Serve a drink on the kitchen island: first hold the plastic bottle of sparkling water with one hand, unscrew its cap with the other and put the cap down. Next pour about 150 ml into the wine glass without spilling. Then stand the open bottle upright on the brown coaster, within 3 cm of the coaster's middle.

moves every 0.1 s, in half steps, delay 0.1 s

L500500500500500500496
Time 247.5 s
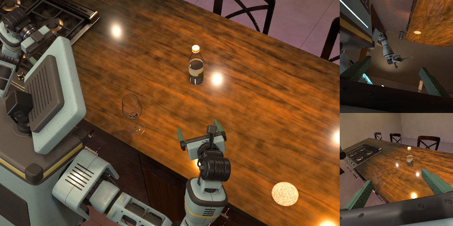C556 R506823459479536591597497524110e490870381 L388814522570537439566500575110e317862572

R502510507 L508502502504500499500
R503526518502502501500 L517506505511500499496
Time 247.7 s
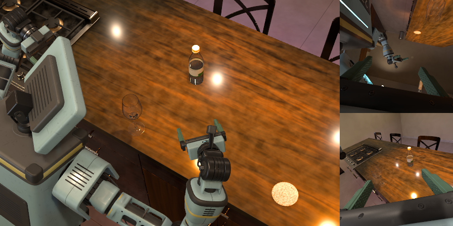C556 R506823459479536591597497524110e490870381 L388814522570538439566499575106e317862572

R507546533 L533512510520500498500
R508562548504502501500 L545518516526498497496
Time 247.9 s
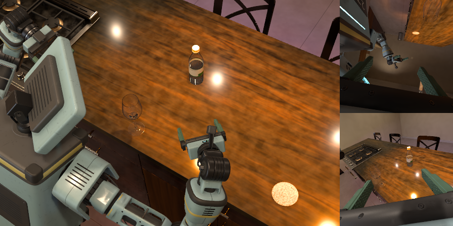C556 R507829463480535591597497523110e489874382 L392815523570542442566493575102e320860572

R507570559504504501500 L550522521530498497500
R508574565504504501500 L551524526534500498496
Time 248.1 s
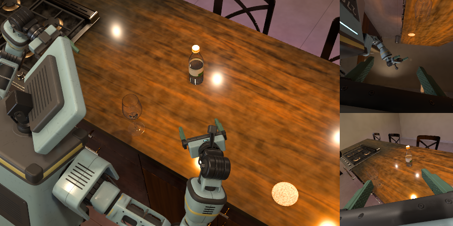C556 R508834467480534592598498522110e489876382 L396817525571545446565486575098e321859572

R506574571504504501500 L550522528534502498500
R505572575504504501500 L552524530534502500496
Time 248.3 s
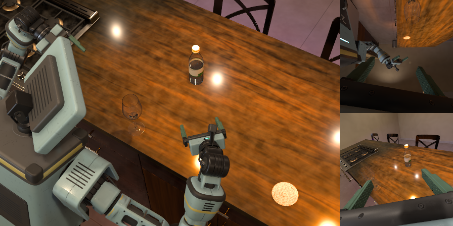C556 R509843475481533593598498521110e487881384 L401819528571552452565476572094e324857572

R504566576504506501500 L548524533534502500500
R504564578504506501500 L546524535535502500496
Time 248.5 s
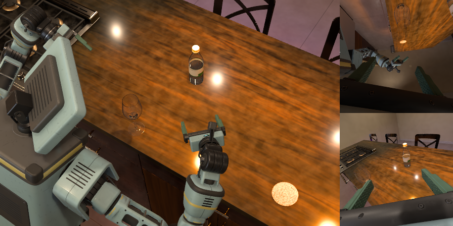C556 R509850483483532593598498519110e486885385 L407822531571557458566467567090e327855571

R501562580506504500500 L542524535535502502500
R503560582506504500500 L542524535534504504496
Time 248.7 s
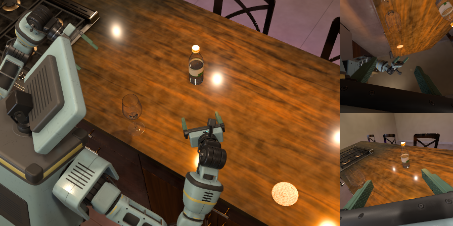C556 R509857492484530594598498517110e486887387 L412825535570562466567458562086e330853571

R502556584504504501500 L541524537534504504500
R501556586504506501500 L539524539532504503497
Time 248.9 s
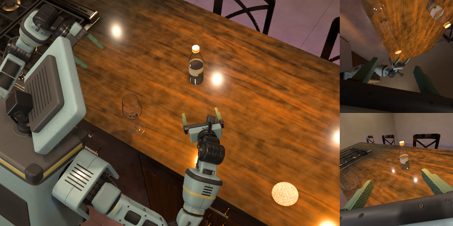C556 R510864501485528595599498516110e486889391 L417827539568568473569452554082e332851571

R501554588504506501500e499534560 L537524538532506503500
R501552588504506501500 L535524538534506506496
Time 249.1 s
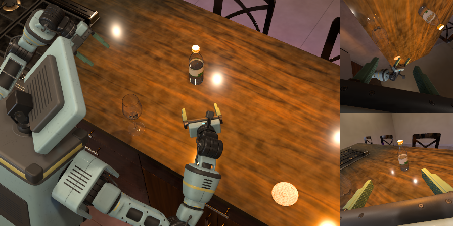C556 R510870511487527595599498514110e487892396 L421830543567571480571447547079e334849570

R500550590504504501500 L533522537533506508500
R500548590506504502500 L531522536533508508496
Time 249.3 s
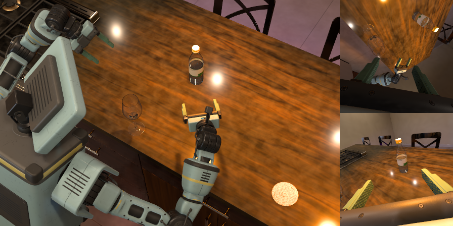C556 R509876520488525596599498512110e486896403 L425833547565575488573443538075e336847570

R500546590506506502500 L527522535533508510500
R498546591504506501500 L526522533533508510496
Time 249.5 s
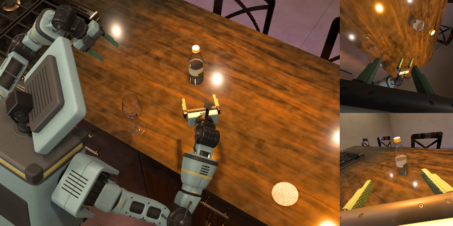C556 R509881530489523597599499511110e485899411 L428835551562578495576442528071e339845569

R498544591504506501500 L524520530531508509500
R499544594506506502500 L522520530530508511496
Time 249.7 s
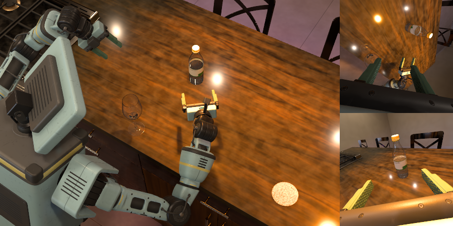C556 R509886540491522597600499509110e484902420 L431838555559581503579442519067e340843568

R499542594506508502500 L521520527531510514500
R499540594506508502500 L518520524530510513496
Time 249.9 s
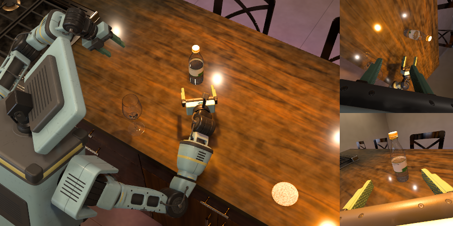C556 R509891551493519598600499507110e481904428 L433840558555583510582444509063e342841567

R499536585506506502500 L515518521527508514500
R499532573504506501500 L512514516523506513496
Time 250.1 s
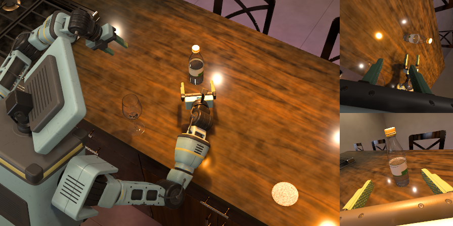C556 R508895561495517598600500505110e478905437 L435842560551584518585448500059e344839566

R502524555 L508508509516506509500
R501520540 L505508506513504506500
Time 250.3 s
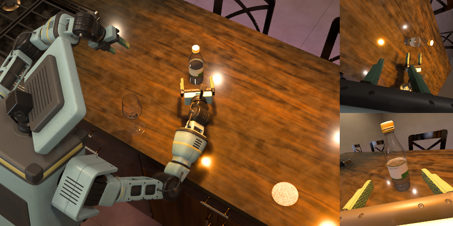C556 R508899568497516599600500503110e476905445 L436843562547585523588452494055e346838565

R501512523 L503504505507502504500
hold
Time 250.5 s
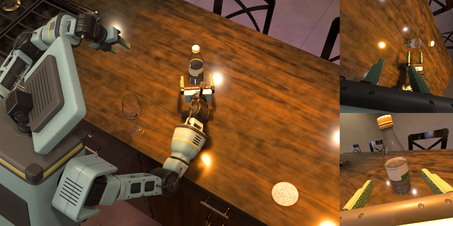C556 R508900572497516599600500503110e474904449 L437844563546585526589454491055e347837565

hold
hold
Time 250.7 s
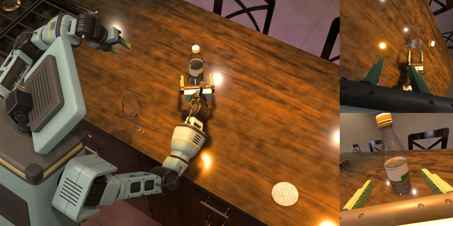C556 R508901572497516599600500503110e474904451 L437844563546585526589455491055e347837565

hold
R502506515
R502510534502500501500
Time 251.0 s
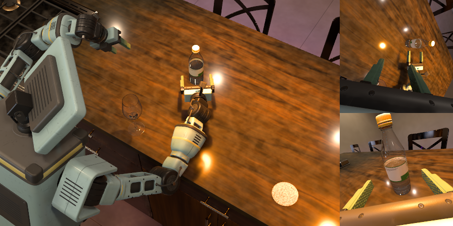C556 R508901572497516599600500503110e474903452 L437844563546585526589455491055e347837565

R500512554
R502512563501502498482
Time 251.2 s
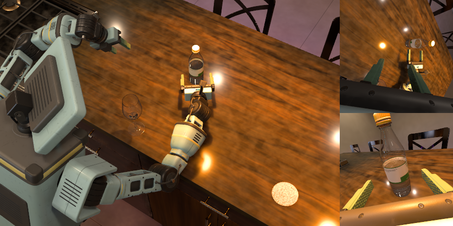C556 R508902576497516599600500503110e473902454 L437844563546585526589455491055e347837565

R502510563
R500510554500500500476
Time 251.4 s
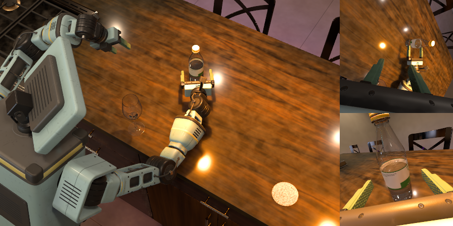C556 R509903583497515599600500503105e471899462 L437844563546585526589455491055e347837565

R500508542
R499504531
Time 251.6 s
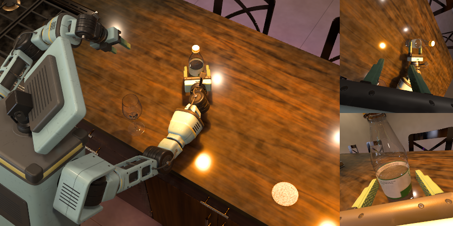C556 R509904589497515599600500503081e469894469 L437844563546585526589455491055e347837565

R499502516
hold
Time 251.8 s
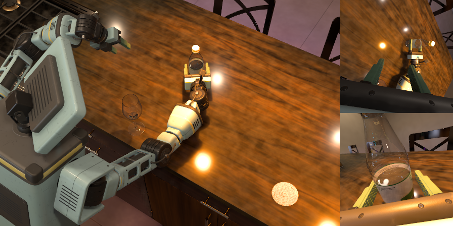C556 R508905592497515599600500503081e467889474 L437844563546585526589455491055e347837565

hold
R501500498500500500473
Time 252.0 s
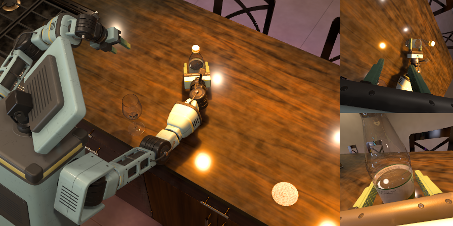C556 R508905593497515599600500503081e467888475 L437844563546585526589455491055e347837565

hold
hold
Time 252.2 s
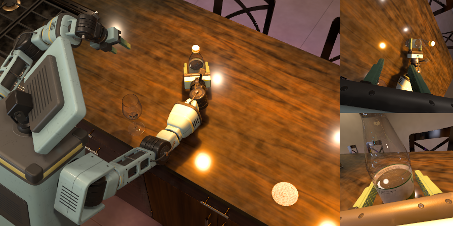C556 R508905593497515599600500503077e467889475 L437844563546585526589455491055e347837565

R502500501
R502498501
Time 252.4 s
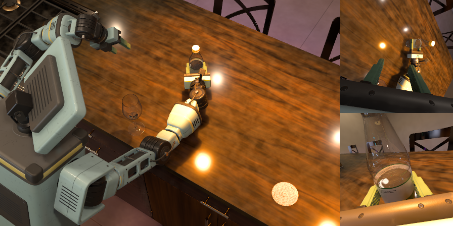C556 R508905593497515599600500503059e467889475 L437844563546585526589455491055e347837565

R500484500
R494468498501498498493
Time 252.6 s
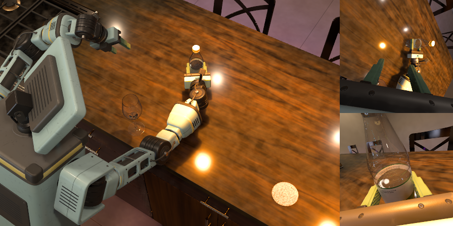C556 R508905593497515599600500503059e467888475 L437844563546585526589455491055e347837565

R482454497502492494504
R468452495503486490500 L500500500502502501500
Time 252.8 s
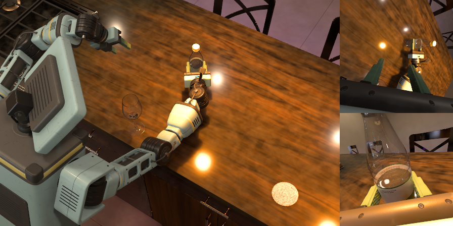C556 R508902593497515599600500503059e468889474 L437844563546585526589455491055e347837565

R460464494505484483500 L513502506504506501500
R454482493507484475500 L527506514503512503500
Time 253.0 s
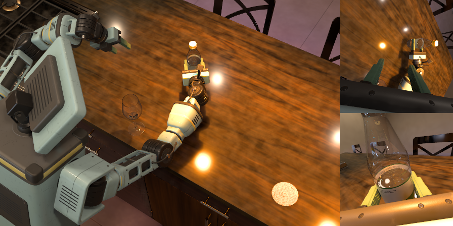C556 R505897592493515599600496508059e469890472 L437844563546585526589455490055e347837565

R447496490506486473500 L541512523507522506500
R443498489507486471500e487534481 L552516528508528507500
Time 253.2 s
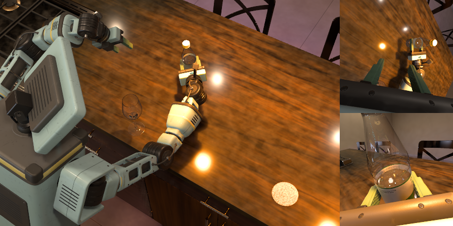C556 R500895592488513598598487514059e469892470 L440845564546585525589456486055e349836564

R436500489507486471500e487534481 L555518527510532507500
R433500488507486471500e492530479 L551522526510534507500
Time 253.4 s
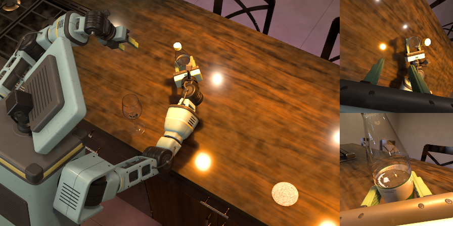C556 R494895590485513598595475518059e468896468 L445846567546586523588459475055e352836562

R439500486504488474500e496524480 L546526522510536507500
R449494489502490478500 L540526518510534507500
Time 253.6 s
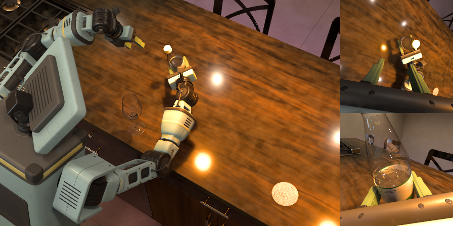C556 R485895589481513597590462523059e467901464 L452849571546586520584464459055e359836558

R461494492503494484500 L530526513511530505500
R471494493503496490500 L521524508509524505500
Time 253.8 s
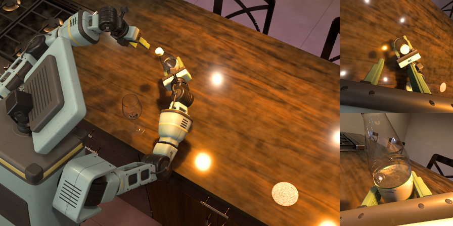C556 R481894588479513597587456525059e467901463 L456851572546587518580467450055e360836557

R484494497502498494500 L513518504505518504500
L508514502503514503500
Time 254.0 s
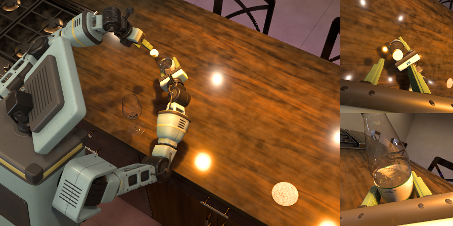C556 R477894587478513597584453526059e467903462 L458854573546587516576471442055e362837556

L504508501
hold
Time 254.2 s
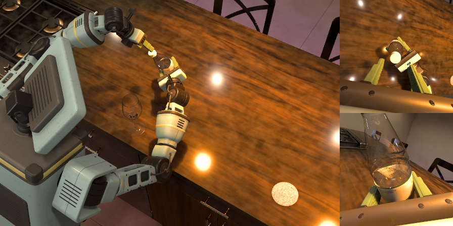C556 R477894587478513597584452526059e467903462 L459856574546588515573473437055e363837555

hold
hold
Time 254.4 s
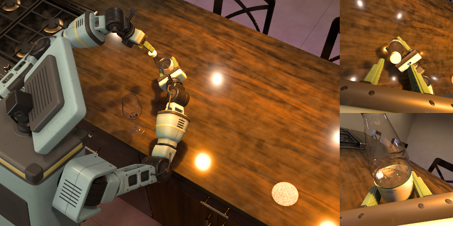C556 R477894587478513597584452526059e467903462 L459856574546588514572473436055e363837555

hold
L505508504500500500497
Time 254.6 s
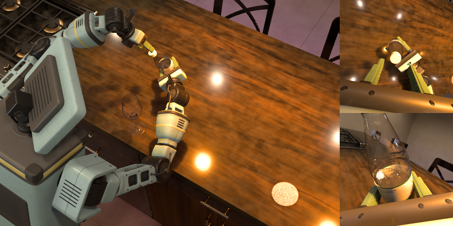C556 R477894587478513597584452526059e467903462 L459856574546588515572473437055e363837555

L510516507500500500496
L514524508
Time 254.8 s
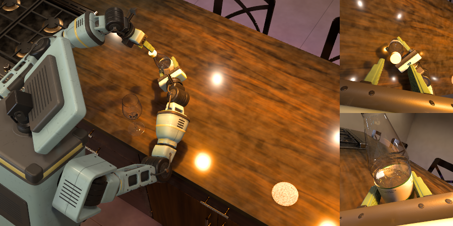C556 R477894587478513597584452526059e467903462 L460857574546588515572473437052e364837555

L516528509500500500497
L517532507
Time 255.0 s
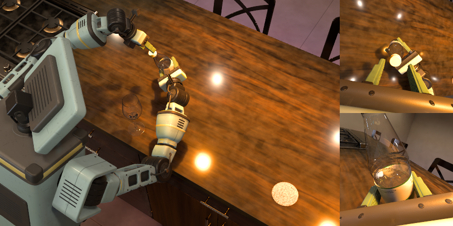C556 R477894587478513597584452526059e467903462 L461859575546588515572473437051e365838554

L515530505
L511522503
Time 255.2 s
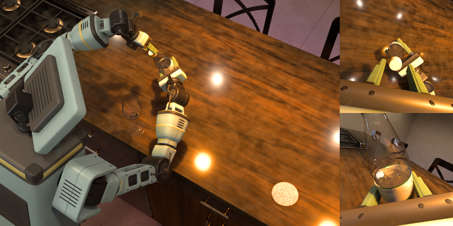C556 R477894587478513597584452526059e467903462 L463863576546588514572473437048e367840553

L508514502
L504508501
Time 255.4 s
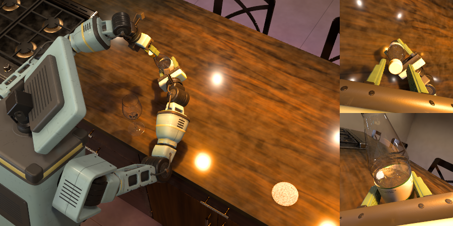C556 R477894587478513597584452526059e467903462 L465865576546588514572473437048e368841552

L502504501500500500497
L500500500500500500497
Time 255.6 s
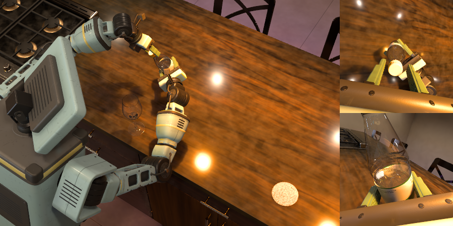C556 R477894587478513597584452526059e467903462 L465866577546588514572473437048e368841552

L500500500501500498481
hold
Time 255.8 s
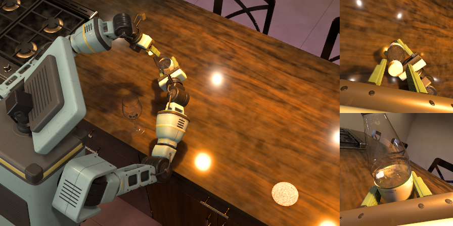C556 R477894587478513597584452526059e467903462 L465866577546588514572473437045e368841552

L500500500500500500500
hold
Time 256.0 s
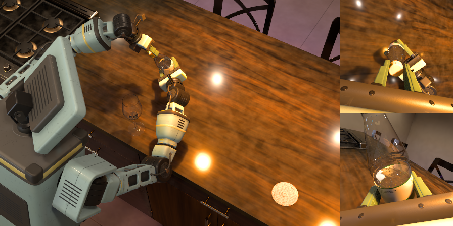C556 R477894587478513597584452526059e467903462 L465866577546587515572472437031e368842552

L501498498500498500494
L501498498492486498500
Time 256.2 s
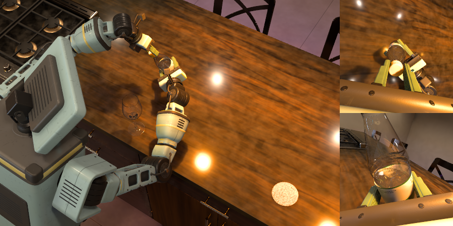C556 R477894587478513597584452526059e467903462 L465866577546588514572473437031e368841552

L500500500483468493500
L500498500472446489500
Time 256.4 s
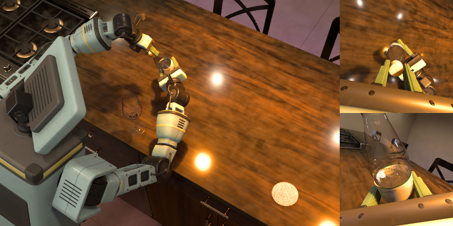C556 R477894587477514596584453527059e467902462 L465866577545588515574472439031e368841552

L500500500464430487500
L501498498458418485500
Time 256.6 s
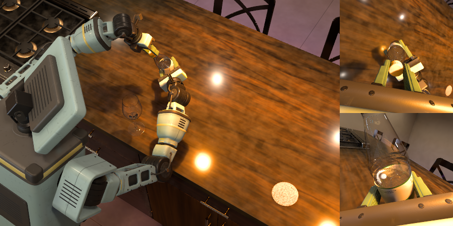C556 R477894587476514596583452528059e467902462 L465866577546588515583464456031e368842552

L501500498455412484500e505514497
R498500499 L502498499453410484500
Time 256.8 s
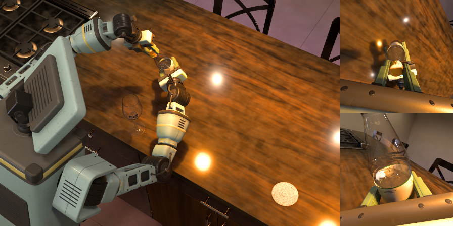C556 R477894587477513596584452526059e467902462 L465866577546588515589456489031e368842552

L502500499453410484500
L502498501453410484500
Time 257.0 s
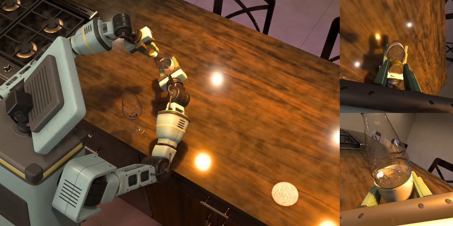C556 R477893587478513597584453526059e467902462 L465866577545588515580453536031e369844551

L502498501455410482500
L502498499455410482500
